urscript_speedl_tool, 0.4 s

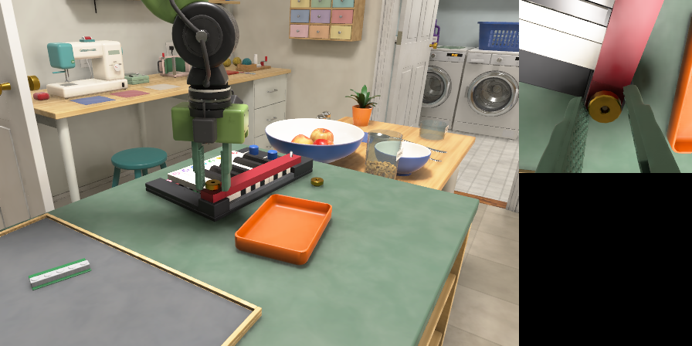R -74 269 597, 0 100 0, 99 0 -14, 32. Camera 1158, 0 37 93, 100 -1 0

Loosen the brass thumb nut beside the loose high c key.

speedl(in_tool([0.000, 0.000, 0.000, 0.00, 0.00, 1.56]), a=5)
rq_move(176)
